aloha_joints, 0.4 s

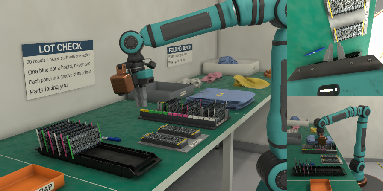R joints -49 -4 109 4 83 -60, 385 401 137, -13 -6 -99, -94 -31 15, 14. Camera -524 1111 407, 77 -61 -20, -63 -78 -3
[-0.862, -0.075, 1.904, 0.066, 1.441, -1.045, 0.12]

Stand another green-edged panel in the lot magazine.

[-0.965, 0.103, 1.711, 0.114, 1.484, -0.950, 0.12]
